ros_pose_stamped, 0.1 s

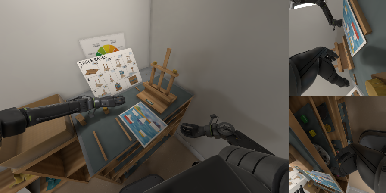R 317 -349 7, 65 75 4, 5 1 -100, 22, tips 13 22 105, 18 57 105, 3 57 106, -11 57 102, -23 59 92. L 579 -18 90, 59 -64 -49, 63 75 -22, 70, tips 13 2 104, 17 -81 106, 3 -81 105, -11 -81 102, -24 -81 89. Base. Head -20 45. Camera 129 -30 549, 66 -25 -71, -35 -94 0
right_pose: {position: {x: 0.3171, y: -0.3493, z: 0.0074}, orientation: {x: -0.652, y: 0.233, z: -0.262, w: 0.672}}
right_gripper: {position: 0.0220}
right_thumb: {thumb_x: 0.0128, thumb_y: 0.0221, thumb_z: 0.1047}
right_index: {index_x: 0.0178, index_y: 0.0567, index_z: 0.1050}
right_middle: {middle_x: 0.0035, middle_y: 0.0568, middle_z: 0.1058}
right_ring: {ring_x: -0.0108, ring_y: 0.0573, ring_z: 0.1022}
right_little: {little_x: -0.0233, little_y: 0.0592, little_z: 0.0916}
left_pose: {position: {x: 0.5791, y: -0.0180, z: 0.0899}, orientation: {x: 0.243, y: 0.829, z: -0.258, w: 0.432}}
left_gripper: {position: 0.0704}
left_thumb: {thumb_x: 0.0128, thumb_y: 0.0023, thumb_z: 0.1044}
left_index: {index_x: 0.0175, index_y: -0.0807, index_z: 0.1056}
left_middle: {middle_x: 0.0031, middle_y: -0.0809, middle_z: 0.1052}
left_ring: {ring_x: -0.0106, ring_y: -0.0813, ring_z: 0.1021}
left_little: {little_x: -0.0237, little_y: -0.0814, little_z: 0.0892}
base: {forward: 0.0000, left: 0.0000, turn_left: 0.000}
head: {pan: -0.357, tilt: 0.785}

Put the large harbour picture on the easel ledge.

right_pose: {position: {x: 0.3171, y: -0.3494, z: 0.0074}, orientation: {x: -0.652, y: 0.233, z: -0.262, w: 0.673}}
right_gripper: {position: 0.0219}
right_thumb: {thumb_x: 0.0129, thumb_y: 0.0219, thumb_z: 0.1047}
right_middle: {middle_x: 0.0035, middle_y: 0.0567, middle_z: 0.1058}
right_little: {little_x: -0.0233, little_y: 0.0591, little_z: 0.0916}
left_pose: {position: {x: 0.5824, y: 0.0220, z: 0.0909}, orientation: {x: 0.343, y: 0.834, z: -0.223, w: 0.370}}
left_gripper: {position: 0.0701}
left_thumb: {thumb_x: 0.0126, thumb_y: 0.0022, thumb_z: 0.1051}
left_index: {index_x: 0.0173, index_y: -0.0803, index_z: 0.1049}
left_middle: {middle_x: 0.0031, middle_y: -0.0808, middle_z: 0.1052}
left_ring: {ring_x: -0.0106, ring_y: -0.0817, ring_z: 0.1022}
left_little: {little_x: -0.0237, little_y: -0.0816, little_z: 0.0896}
base: {forward: 0.0001, left: -0.0001, turn_left: 0.000}
